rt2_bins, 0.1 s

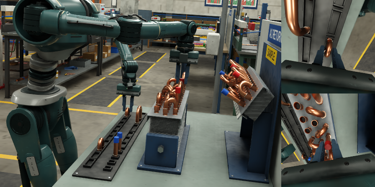R 537 55 254, -1 0 -100, 100 0 -1, 21. L 269 341 38, 0 0 -100, -100 0 0, 23. Base. Camera 626 -1542 536, -15 97 -21, 98 17 6

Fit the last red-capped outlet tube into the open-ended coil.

0 128 128 128 128 128 128 180 128 128 128 128 128 128 255 128 128 128
